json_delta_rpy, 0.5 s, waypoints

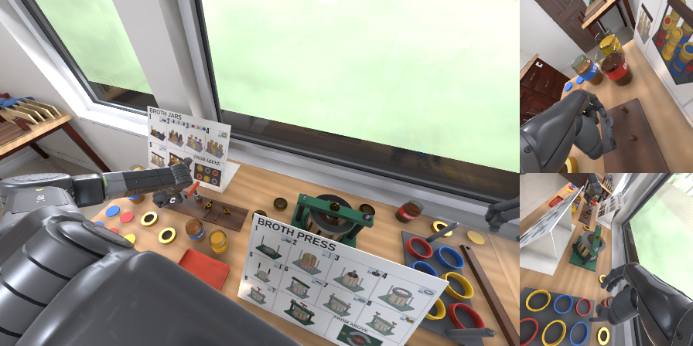R 472 -374 293, 0 0 -100, 21 98 0, 31, tips 15 23 124, 23 69 125, 7 70 125, -10 40 66, -21 39 59. L 277 561 20, 0 0 -100, 35 -94 0, 11, tips 18 -28 107, 18 -63 108, 6 -44 69, -10 -40 62, -21 -40 56. Base. Head 27 48. Camera 62 37 686, 59 30 -75, 46 -89 0

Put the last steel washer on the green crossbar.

{"right": {"position": {"x": -0.3, "y": -0.2, "z": 0.1}, "rotation": {"roll": 0.1, "pitch": 0.0, "yaw": 0.0}, "grip": 0.32, "thumb": {"thumb_x": 0.2, "thumb_y": 0.0, "thumb_z": -0.1}, "index": {"index_x": -0.1, "index_y": -0.3, "index_z": 0.1}, "little": {"little_x": 0.5, "little_y": 0.0, "little_z": -0.2}}, "left": {"position": {"x": 8.3, "y": -26.7, "z": 107.2}, "rotation": {"roll": -0.1, "pitch": 0.3, "yaw": -5.4}, "grip": 0.00, "thumb": {"thumb_x": 0.2, "thumb_y": -3.7, "thumb_z": -1.6}, "index": {"index_x": 0.9, "index_y": 4.7, "index_z": -2.7}, "middle": {"middle_x": 0.0, "middle_y": 0.0, "middle_z": -4.9}, "ring": {"ring_x": 0.1, "ring_y": -0.9, "ring_z": -3.4}, "little": {"little_x": -0.3, "little_y": -1.0, "little_z": -3.4}}, "base": {"forward": 0.1, "left": 0.1, "turn_left": 0.0}}
